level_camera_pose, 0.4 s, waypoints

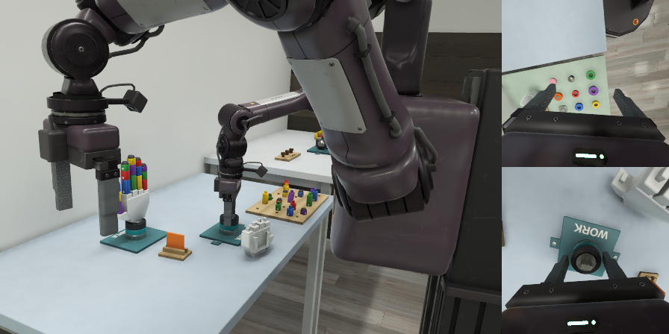R -41 414 1060, 0 100 -1, -10 -1 -99, 63. L -212 196 497, 0 100 0, 76 0 -65, 110. Base. Camera 466, 1 24 97, 100 -5 0
R490603515500600499490499401063 L447549374500600500576500435110 B500500500

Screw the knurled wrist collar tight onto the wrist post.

R490603515500600499561499420063 L447549374500600500575500434110 B499500500
